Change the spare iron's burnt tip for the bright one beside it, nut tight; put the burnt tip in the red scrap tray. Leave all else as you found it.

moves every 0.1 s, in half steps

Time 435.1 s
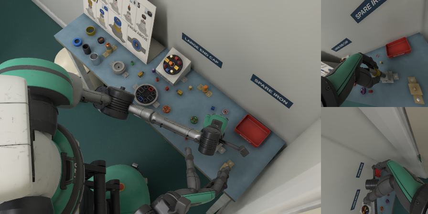C566 R521693296524521595584544469096t515488623i521606624m504606625r487607622l472604602e450740220 L539762337500600500462500408019t515471624i524436625m507438625r489458556l478458551e455730354

Lt501496499i500502499m500502499
L502500498500504500500t500501500i500499500m500499500r500501500
L502498500500508500500i500499500r500501500
L500498500500514500500t500502500i500498500m500498500
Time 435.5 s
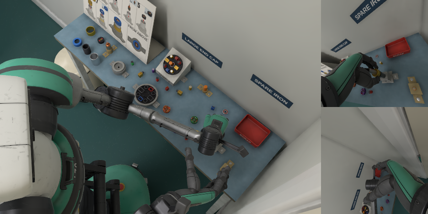C566 R521693296524521595584544469096t515488623i521606624m504606625r487607622l472604602e450740220 L540762337501600500459500409022t514472624i524435625m506436625r490458556l478458551e455730355

L500500500500544500500t500502500i500497500m500498500
L500500500502584500500t500504500i500495500m500495500
L500500500502610500500m500493500r500502503l500500503
L500500502500616500500t501503500m500495500r500501506l501502505e454484602
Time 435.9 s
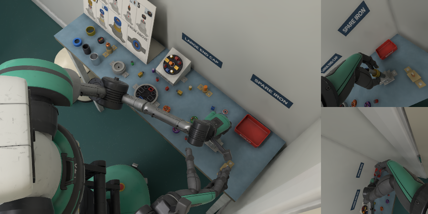C566 R521694296524521595584544469096t515488623i521606624m504606625r487607622l472604602e450740220 L540762337500600501421500439030t514476624i524431625m506431625r490459557l478458552e448731366

L500500502500616500500l501503504
L500500500500616500500r500500503l501502504
L500498500498618500500r500500502l500500502
L500498502498616502500i500499501r500500502l500500502
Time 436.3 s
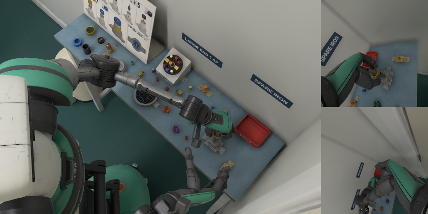C566 R521694296524521595584544469096t515488623i521606624m504606625r487607622l472604602e450740220 L539763337500600501401499516033t515477624i524430625m506429625r490460563l479461557e443724383

L500498502498614500500r500500502l500500502
L502498502498612500500r500500502
L504498502498614500500r500500502
L502498500498616502500l501500501
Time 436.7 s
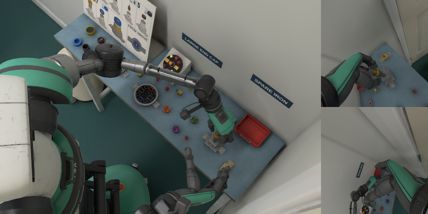C566 R521694296524521595584544469096t515488623i521606624m504606625r487607622l472604602e450740220 L539762338500600501441499581033t515477624i524429626m506429625r490460565l478461559e449716386

L500498496498616502500
L500498496498616500500
L500498498500614500500
L500500498500610500500
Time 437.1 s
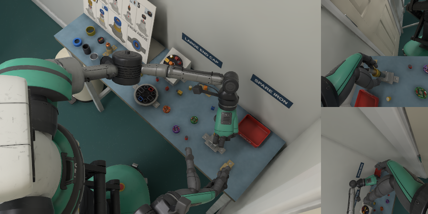C566 R521694296524521595584544469096t515488623i521606624m504606625r487607622l472604602e450740221 L540762338501600500518500598033t515477624i524429626m506429625r490460566l479461560e466709373

L498498498502586502500
L498496500502546502500
L498498502
hold
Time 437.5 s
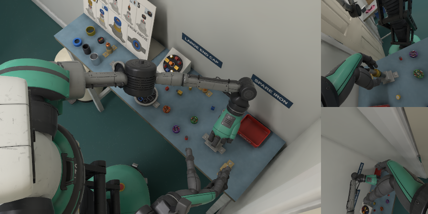C566 R521694295524521595584544469096t515488623i521606624m504606625r487607622l472604602e450740220 L540762337500600500554500584033t515477624i524429626m506429625r490460566l479461560e476701361

hold
hold
Lt500497500i500504500m500503500
Lt500495500i500507500m500505500
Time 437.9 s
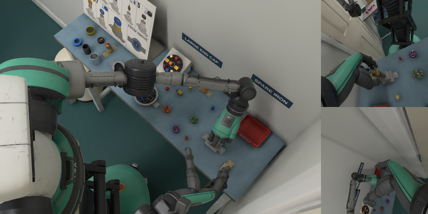C566 R521694296524521595584544469096t515488623i521606624m504606625r487607622l472604602e450740220 L540762337500600500554500584032t515477624i524430626m506430625r490460566l479461560e476701361

Lm500505500
Lt500496500i500507499m500505500
Lt500501500i500507500m500505500
Li500504500m500505500
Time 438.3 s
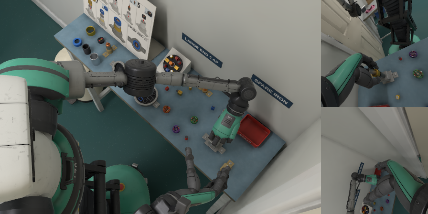C566 R521694296524521595584544469096t515488623i521606624m504606625r487607622l472604602e450740220 L540762337500600500554500584022t515473625i524437626m506435625r490460566l479461560e476701361

Li500501500m500502500
Lt500494499i499503498m500501499
Lt501489498i499505498m500503498r500500498l500500498
Lr500500497
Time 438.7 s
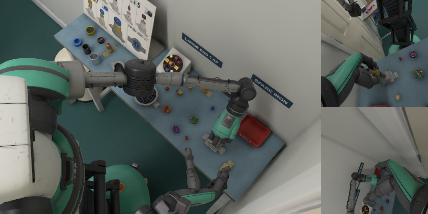C566 R521694296524521595584544469096t515488623i521606624m504606625r487607622l472604602e450740220 L540762337500600500554500584020t515472624i524438626m506437625r490460565l479461559e476701361

L500500500500494500500t501492498l501500497
L500500500500460500500i499506498r500500497
L500500500500422500500r500500497l501500498
L500498502498396498500l500500498
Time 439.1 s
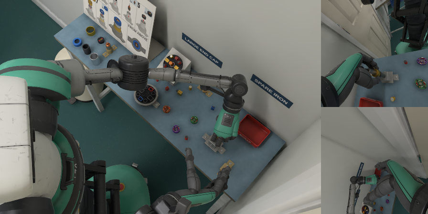C566 R521694295524521595584544469096t515488623i521606624m504606625r487607622l472604602e450740220 L540762337500600501530499595019t515472624i524438625m506438625r490460562l479461556e470706369

L500498504498388498500t501491498m500503499r500500497l500500498
L500498502498382498500t502490498i499506499m500504499l500500498e408540580
L502498502500380500500t502490498i498507498m499505498r500499497l500499498
L500498500498382498500i498508498l500499498
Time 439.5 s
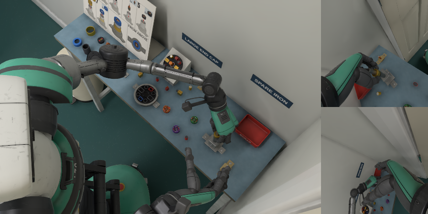C566 R521693296524521595584544469096t515488623i521606624m504606625r487607622l472604602e450740220 L540762337499600501452499588019t514471624i525438626m506437625r490460559l479460554e452715385

L500498500498386498500r500499498l500499498e441540510
L500498500498386498500r500499498
L500498500500382500500
L500498500500380500500r500499499l500499499
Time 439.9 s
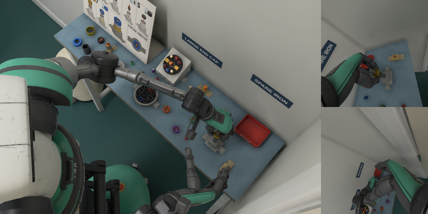C566 R521694296524521595584544469096t515488623i521606624m504606625r487607622l472604602e450740220 L539762337500600500401500517018t514471624i524438626m506438625r490458556l478459552e442723384

L500498500500380500500
L500498500500380500500
L500498500502380500500
L500498498502380502500
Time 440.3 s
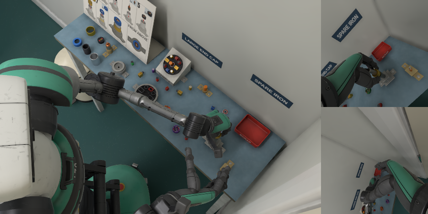C566 R521694296524521595584544469096t515488623i521606624m504606625r487607622l472604602e450740220 L540762337501600499421500439018t514472624i524438626m506438625r490458556l478458551e446731369

L500498498502380502500e564492400
L498498498502410502500t503489497r499499500
L498498498502454502500
hold
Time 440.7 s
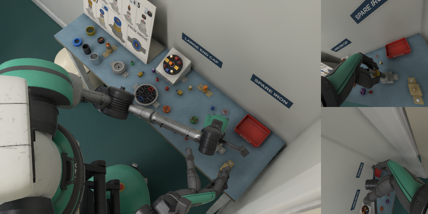C566 R521694296524521595584544469096t515488623i521606624m504606625r487607622l472604602e450740220 L540762337501600500462500408018t514472624i524439626m506438625r490457556l478458551e455730354

Lt503493498i499505498m501502499
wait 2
Lm500502500
L500496496
hold
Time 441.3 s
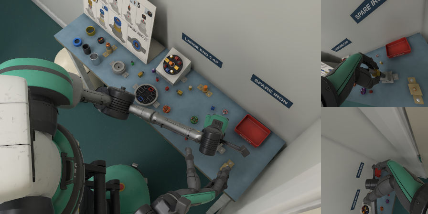C566 R521694296524521595584544469096t515488623i521606624m504606625r487607622l472604602e450740220 L540762337500600500462500408019t515472624i524438626m506437625r490457556l478458551e456729354

hold
Li499507498m500504498
L500496498500502500500t501496499i499503499m500502499
L498496498500504500500t500501500i500499500m500499500
L498498498500508500500
L500498498500518500500t500502500i500499500m500498500
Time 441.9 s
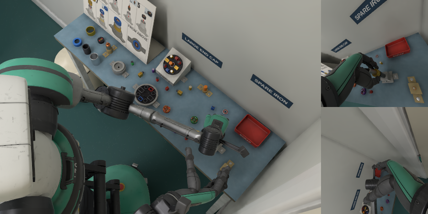C566 R521694296524521595584544469096t515488623i521606624m504606625r487607622l472604602e450740220 L540762337500600500459500409022t515472624i524436626m506435626r490457556l478458551e455730354

L500498500500552500500t500503500i500499500m500498500
L500500500500590500500t500504500i500497500m500497500e458504584
L500502502500612500500t500504500i500493499m500494499r500501504l500501501
L498500502500616500500m500495500l501502505
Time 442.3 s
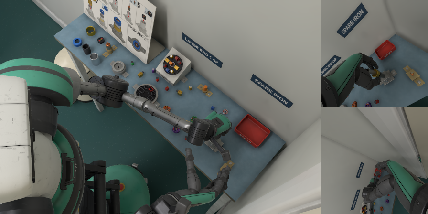C566 R521694296524521595584544469096t515488623i521606624m504606625r487607622l472604602e450740220 L540762337499600500418500442029t515476624i524433626m506432625r490458557l478459551e449730368

L500498502500616500500i499497500m500497500r501503504l500501504
L500500502500616500500r500501505l500501503
L500500502498616500500r500501505l501502503
L500498502498616500500
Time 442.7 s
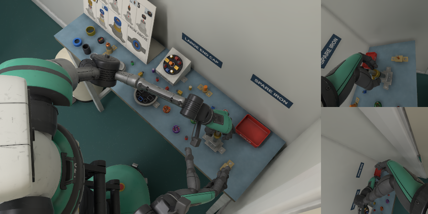C566 R521694296524521595584544469096t515488623i521606624m504606625r487607622l472604602e450740220 L539762337499600501402499519033t515477624i523429626m506429625r490460563l478461556e443724383

L502498502498614500500l501501503
L502498504498612500500r500500501
L502500502498612502500r500500501
L502500500498616502500l500499501
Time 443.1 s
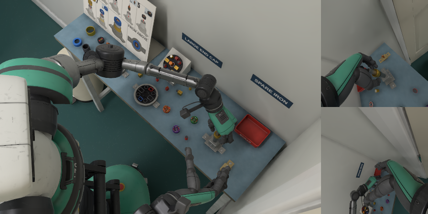C566 R521694296524521595584544469096t515488623i521606624m504606625r487607622l472604602e450740220 L539762337500600501445499583033t515477624i523430626m506429625r490460566l479462559e450716386

L502498498498618502500
L500498498498616500500
L498498498500612500500
L498500500500608502500
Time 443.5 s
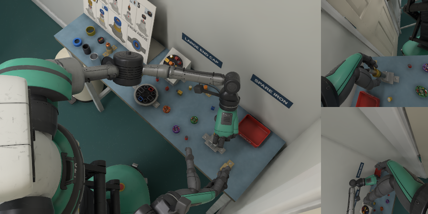C566 R521694296524521595584544469096t515488623i521606624m504606625r487607622l472604602e450740220 L540762337501600500521500598033t515477624i523430626m506429625r490460566l479461559e467708372

L498498500500578502500
L498496500502538502500
hold
hold
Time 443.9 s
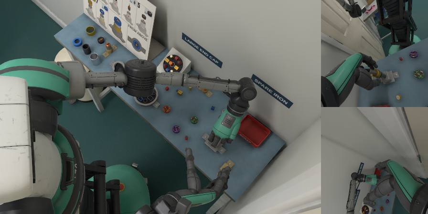C566 R521694295524521595584544469096t515488623i521606624m504606625r487607622l472604602e450740220 L540762337500600500554500584033t515477624i523430626m506429625r490460566l479461559e476701361

hold
hold
hold
L500502500
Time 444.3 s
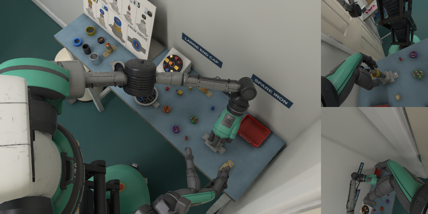C566 R521694296524521595584544469096t515488623i521606624m504606625r487607622l472604602e450740220 L540762337500600500554500584033t515477624i523430626m506429625r490460566l479461559e476701361

hold
hold
hold
hold
Lt500497501i500505500m500504500
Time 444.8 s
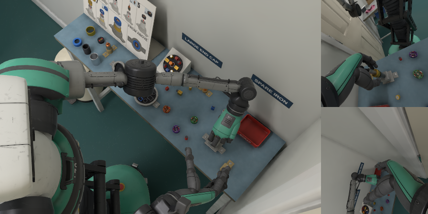C566 R521694296524521595584544469096t515488623i521606624m504606625r487607622l472604602e450740220 L540762337500600500554500584033t515477624i523430626m506429625r490460566l479461559e476701361

Lt500496501i500506500m500505500
Li500506500m500505500
Lt500495500i500506500m500505500
Lt500494500i500506500m500505500
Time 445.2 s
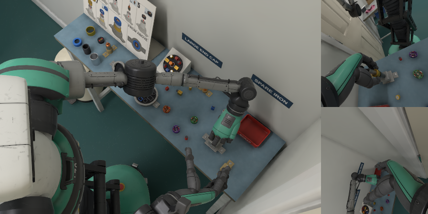C566 R521694296524521595584544469096t515488623i521606624m504606625r487607622l472604602e450740220 L540762337500600500554500584022t515473625i524437626m506435626r490460566l479461559e476701361

Lt500499500i500504500m500505500
Li500501499m500506499
Lt501493498i500505498m500502499
Lt501488497i499506498m500502498r500500498l500500498
Lt501488497m500502498r500500497l501500497
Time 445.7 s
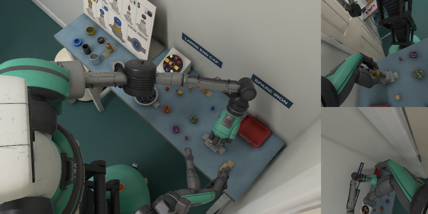C566 R521694296524521595584544469096t515488623i521606624m504606625r487607622l472604602e450740220 L540762337500600500554500584020t515473625i524438626m506437625r490460566l479461559e476701361

L502500500500488498500i499506499m500503499
L502500500500452498500m500504499r500500497l501499497
L500498500500418500500i499508498r500500497
L500498502498394500500t501489497l500500498e415560596
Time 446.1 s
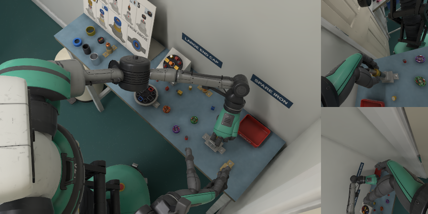C566 R521694296524521595584544469096t515488623i521606624m504606625r487607622l472604602e450740220 L540762337500600501527499596019t514471624i525438626m506438625r490460562l479460555e469707370

L500498502498386498500t502488497i498508497m500505498r500500497l500500498
L500498500498382498500t503487497l500500498
L500498500498380498500i498509497r500499497l500499498
L500498500498382498500l500499498e430528536
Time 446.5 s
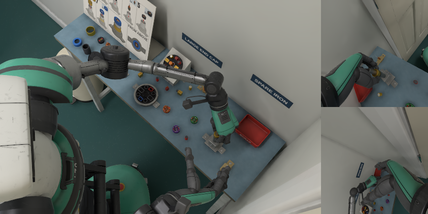C566 R521694296524521595584544469096t515488623i521606624m504606625r487607622l472604602e450740220 L540762337500600501449499586018t514471624i525438626m507438625r490460559l479460553e451716385

L500498500498386498500r500499498e445538507
L500498498498386500500
L502498498500382500500
L502498498500380500500t504487497r500499499l500499499
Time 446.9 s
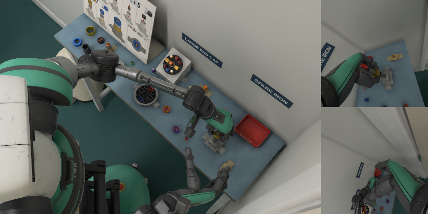C566 R521694296524521595584544469096t515488623i521606624m504606625r487607622l472604602e450740220 L540762337499600500403500523018t514471624i525438626m507438625r490459557l478459551e443723384

L502498498500380500500
L500498500500380500500
L500498500502380500500r499498499
L500498498502380502500
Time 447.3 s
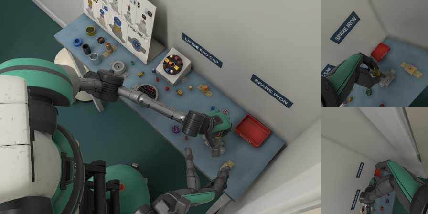C566 R521694296524521595584544469096t515488623i521606624m504606625r487607622l472604602e450740220 L540762337501600499417500444018t514472625i525439626m507438625r490458556l478458551e447731368

L500498498502382502500e564488402
L500496496502418502500
L500496498504462502500
hold
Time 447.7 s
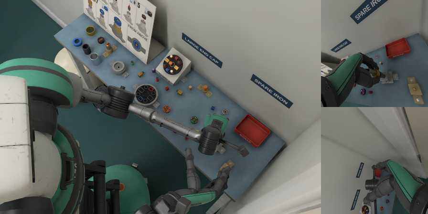C566 R521694296524521595584544469096t515488623i521606624m504606625r487607622l472604602e450740220 L540762337501600500461500408018t514472625i525439626m507438625r489457556l478458551e455729354

hold
L500498498500502502500t504488497i498506498m499504498
L500498498500506502500t502495499i499503499m500502499
L500498498500510500500t500501500i501500500m500499500
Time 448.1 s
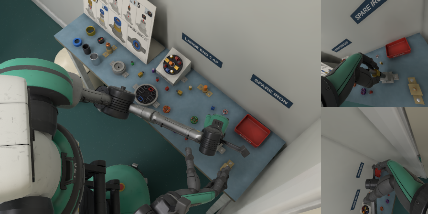C566 R521694296524521595584544469096t515488623i521606624m504606625r487607622l472604602e450740220 L540762337500600500460500408019t514472625i524439626m506438625r489457556l478458551e456729354

L500498498500518500500i500499500
L500498500500552500500t500502500i500499500m500498500
L500498500500590500500t500502500i500498500m500498500
L498500502500612500500t500504500i500495500m500496500e450496602
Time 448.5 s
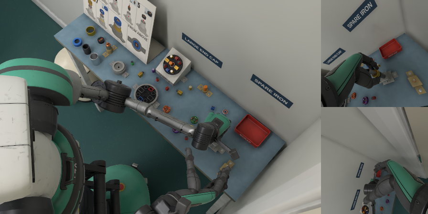C566 R521694295524521595584544469096t515488623i521606624m504606625r487607622l472604602e450740220 L540762337500600500432500427023t514474625i525437626m506435625r489457556l478458551e451730363

L498500502500616500500t501505500i500492500m500494500r500501502l500501501
L498502502500616500500t501503500i499493500r500502506l501502505
L500502500500616502500i499496500r500502504l500502504
L500500500500618502500t500499500r500502506l501501506
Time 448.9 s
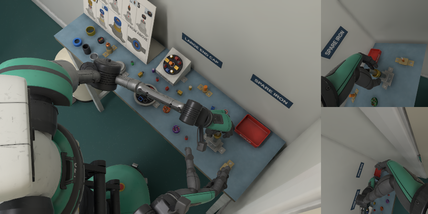C566 R521694296524521595584544469096t515488623i521606624m504606625r487607622l472604602e450740220 L540762337500600501401500489034t515478625i524429626m506430625r490458559l478460553e444726381

L500500500498616500500r500501505
L500500502498614500500r500501505l501500504
L502500502498612500500r500500502
L502498502498614502500r500500501
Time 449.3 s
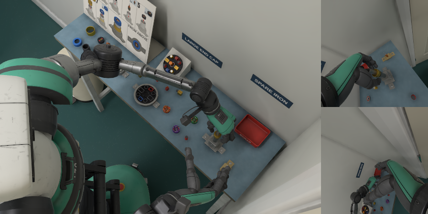C566 R521694296524521595584544469096t515488623i521606624m504606625r487607622l472604602e450740220 L540762338500600502429499571033t515477625i524429626m506429625r490460565l479461559e447717387

L500500498498616502500
L500498498498618502500
L500498496498616502500
L500498498500612502500
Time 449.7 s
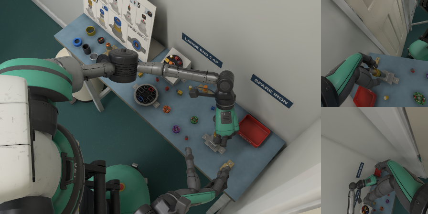C566 R521694296524521595584544469096t515488623i521606624m504606625r487607622l472604602e450740220 L540762338500600500502500600033t515477625i524429626m506429625r490460566l479461559e463711377

L498500498500606502500
L496498500500578502500
L496496500500538500500
L498498502502510500500
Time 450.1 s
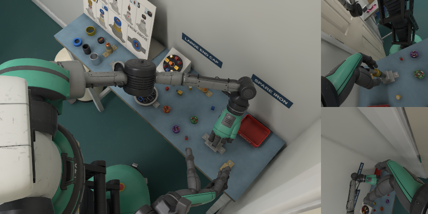C566 R521694295524521595584544469096t515488623i521606624m504606625r487607622l472604602e450740220 L540762337500600499553501585033t515477625i524429626m506429625r490460566l479461559e475701362

hold
hold
Lt500497500i500502500m500501500
Lt500493500i500507500m500505500
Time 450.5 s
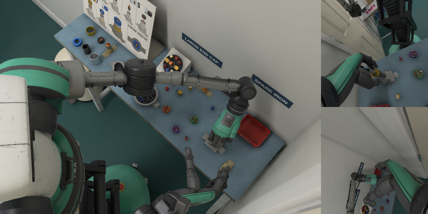C566 R521694296524521595584544469096t515488623i521606624m504606625r487607622l472604602e450740220 L540762338500600500554500584033t515477625i524429626m506429625r490460566l479461559e476700361

hold
Lt500493500i500507500m500505500
Lt500499499i500507499m500505500
Li500502499m500505500
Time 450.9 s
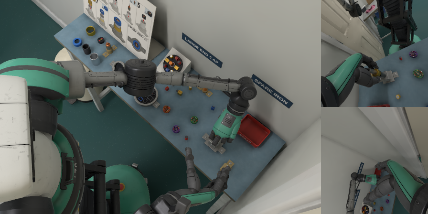C566 R521694296524521595584544469096t515488623i521606624m504606625r487607622l472604602e450740220 L540762337500600500554500584021t514472625i524436626m506435625r490460566l479461559e476700361

Lm500505500
Lt501493499i499504499m500501499
Lt501488498i499506499m500501499r500500498l500500499
Lt501488498m500502498r500500497l501500497
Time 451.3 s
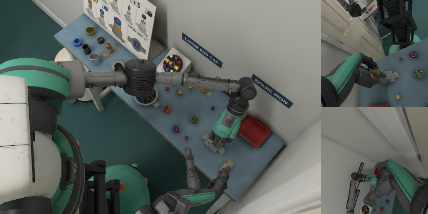C566 R521694296524521595584544469096t515488623i521606624m504606625r487607622l472604602e450740220 L540762337500600500553500584020t514471625i524437626m506437625r490460565l479461559e476701361

hold
L500500500500476500500i499507498r500500497
L500500500500440500500r500500497l500500498
L498500502500412500500l500500498
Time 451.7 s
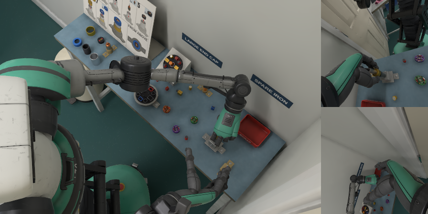C566 R521694296524521595584544469096t515488623i521606624m504606625r487607622l472604602e450740220 L540762337500600500537500593019t514471625i524437626m506437625r490460562l479460556e472705367

L498500502500402498500t502489497m500503499r500500497l500500498
L500500500498400498500t503488497i498507498m500504499r500499497l501499498e418542579
L500500500498400498500t504487497i498508498l500499498
L500500500498400500500r500499498l500499498
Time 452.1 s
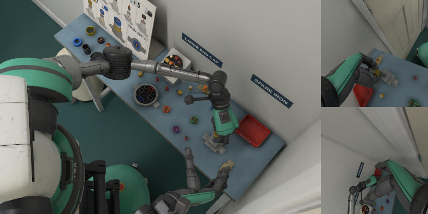C566 R521693296524521595584544469096t515488623i521606624m504606625r487607622l472604602e450740220 L540762338500600501470499595018t514470625i524437626m507437625r490459558l479460553e456714383

L500500500498402500500m499505498r500499498l500499498
L502498500498426500500
L502498498498462498500
Lr500499499
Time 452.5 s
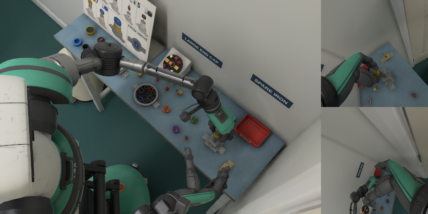C566 R521694296524521595584544469096t515488623i521606624m504606625r487607622l472604602e450740220 L540762337501600500427501568018t514471625i524437626m506438625r490459557l478459551e447717388

hold
Li499507498m500503499
L500500500500500502500t501494499i499503499m500501500
L500500500500496502500t499500500i500499500m500499500r500501500
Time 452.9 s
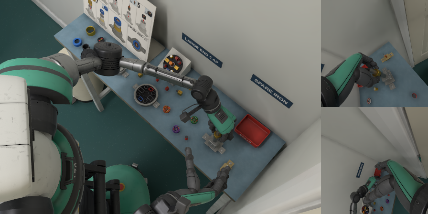C566 R521693296524521595584544469096t515488623i521606624m504606625r487607622l472604602e450740220 L540762337500600500427501568019t514471625i524437626m506438625r490458556l478459551e447717388

Lt500501500m500499500
L500500500500494500500t500502500i500498500m500498500
L500494500500488498500t501502500i500498500m500498500
L500486500498478498500t501503500i500497500m500496500
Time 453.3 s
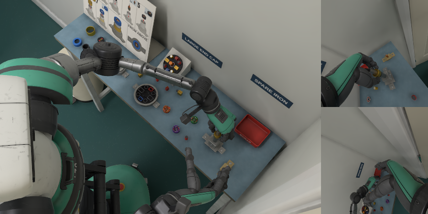C566 R521694296524521595584544469096t515488623i521606624m504606625r487607622l472604602e450740220 L540761338501600500423501564023t514474625i524435626m506436625r490459556l478459551e446717389

L498480498498470496500t501504500i500494500m500495500r500500503l500502502
L498480498496466496500t501503499i500495499r500501503l500502505
L498480500496468496500t501501499i500497499r500501507l501502505
L500482502498472496500l500500503
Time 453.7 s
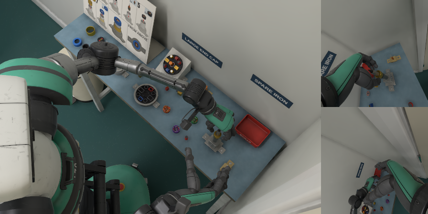C566 R521694296524521595584544469096t515488623i521606624m504606625r487607622l472604602e450740220 L540757337504600498410505544032t515477624i524430625m506431625r491460561l479461556e443718390

L500486500498480498500t500499500l500500502
Lr500500502l500500502
L500498500500498500500r500500502l501501502
L500500500i500501500l501500502
Lm501499500r500500502
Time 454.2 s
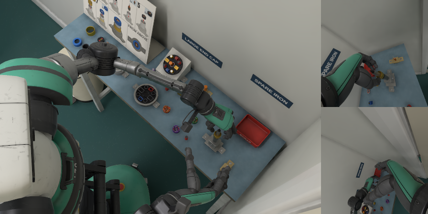C566 R521694296524521595584544469096t515488623i521606624m504606625r487607622l472604602e450740220 L540756337505600498408505538031t515476624i524430625m506430625r491460566l479461559e442718390

Lt500499500i500499500m501500500
Lt500495500i500504500m500505500l500500501
Lm500505500
Lt500495500m500505500
Lt500495500i500504500m500505500
